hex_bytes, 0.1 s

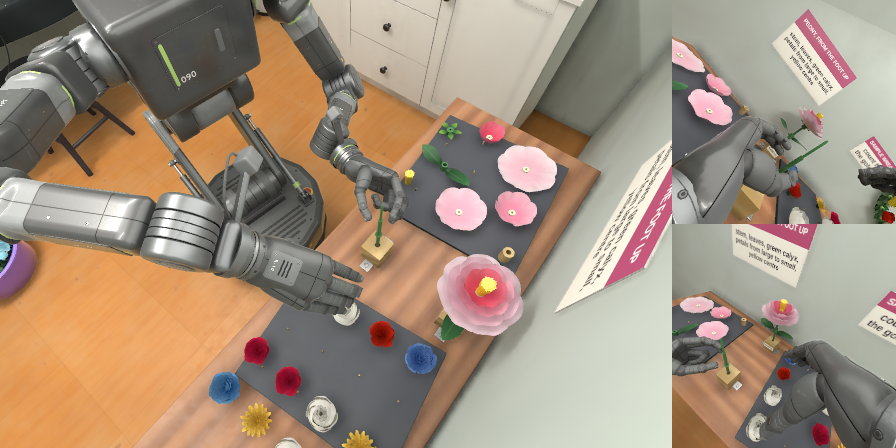R -47 524 198, 15 94 31, 90 0 -43, 96, tips 15 -12 123, 21 106 124, 4 106 125, -13 107 122, -28 104 102. L 54 611 331, -3 -1 -100, -100 1 3, 30, tips 15 -25 124, 24 -69 126, 7 -69 125, -10 -41 65, -21 -40 59. Base. Camera 747, -4 89 46, 100 5 0

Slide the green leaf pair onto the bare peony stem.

8008008008008008000008008008008008008008008008008008008008008008008048037A0800800800B11800800800800800800800800800800800800800800800800800800
